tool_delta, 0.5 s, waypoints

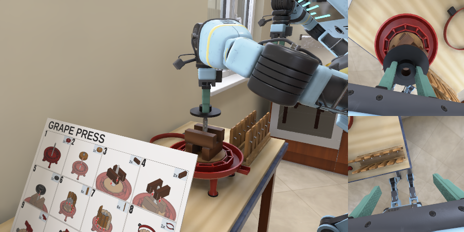R 433 88 1084, 0 100 0, 57 0 82, 110. L 95 214 745, 0 100 0, 8 0 100, 38. Base. Camera 1264, 0 31 95, 100 1 0

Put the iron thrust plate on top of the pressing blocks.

R500500500 L499501512500500500490 B500500500
